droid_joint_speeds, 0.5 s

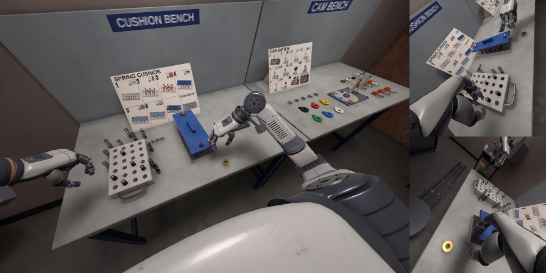R joints 15 46 -4 119 83 -94 -41, 420 -248 113, 1 0 -100, 23 97 0, 40, tips 15 20 124, 24 74 126, 6 74 125, -10 40 66, -22 39 59. L joints 56 76 -51 130 84 -63 7, 434 232 193, -1 0 -100, -70 71 0, 25, tips 15 -27 124, 24 -67 125, 6 -67 126, -10 -40 66, -21 -39 59. Torso joints 719. Base. Camera 120 -32 587, 59 -27 -76, -41 -91 0

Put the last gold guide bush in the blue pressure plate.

[-0.34, 0.03, -0.01, -0.06, 0.01, 0.09, -0.56, 0.59, 0.000, 0.000, 0.000, 0.000, 0.000, 0.000, 0.000, 0.000, 0.000, 0.000, 0.000, 0.000, 0.000, 0.000, 0.000, 0.00, 0.00, 0.00, 0.00, 0.00, 0.00, 0.00, 0.73, 0.000, 0.000, 0.000, 0.000, 0.000, 0.000, 0.000, 0.000, 0.000, 0.000, 0.000, 0.000, 0.000, 0.000, 0.000, 0.000, 0.000, 0.000, 0.000]
